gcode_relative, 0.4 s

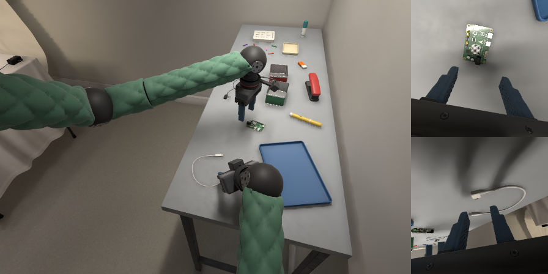R 601 270 845, 4 70 -72, -100 6 -1, 34. L 803 455 862, -1 -1 -100, -91 -42 1, 66. Camera 370 -62 1427, 30 62 -72, 87 -48 -5

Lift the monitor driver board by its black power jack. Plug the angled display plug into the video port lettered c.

T1 G91 G1 X0.5 Y-2.7 Z-8.7 A0.5 B0.1 C0.0 S33.8
T2 G91 G1 X9.1 Y-9.4 Z-19.5 A0.0 B0.0 C1.4 S66.1
